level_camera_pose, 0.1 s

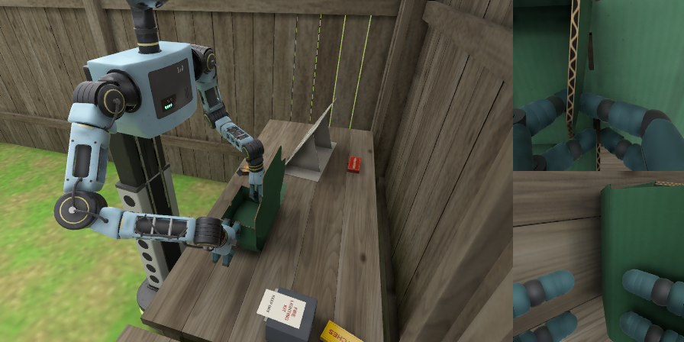R -88 724 653, 18 82 55, 27 -58 77, 32, tips 19 -24 109, 19 24 109, -19 24 109, -19 -24 109. L 18 770 957, 16 98 -7, 36 0 93, 0, tips 18 -9 120, 19 -23 130, -19 -7 125, -19 7 125. Base. Camera 808, 0 56 83, 100 1 0
R478681413518582555527442577032t500500500i500500500m500500500r500500500 L504692489516598493536500593000t500500500i500500500m500500500r500500500 B500500500

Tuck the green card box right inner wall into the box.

R482681424520578559526437574032 L505693489517598494536500593000t500487489i500521493m500511494r500488494
